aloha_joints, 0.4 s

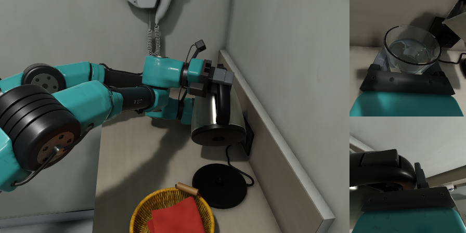R joints -20 65 61 -115 77 -131, 895 -60 281, 71 -70 -4, -23 -29 93, 32. L joints 1 74 38 97 25 55, 973 87 55, 86 -49 -14, -50 -87 -1, 74. Camera 442 -544 667, 41 68 -61, 86 -51 2
[0.009, 1.298, 0.669, 1.697, 0.443, 0.959, 0.79, -0.358, 1.139, 1.061, -2.013, 1.341, -2.289, 0.34]

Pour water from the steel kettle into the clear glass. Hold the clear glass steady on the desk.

[0.009, 1.298, 0.669, 1.697, 0.442, 0.959, 0.68, -0.342, 1.070, 1.250, -1.960, 1.393, -1.915, 0.00]
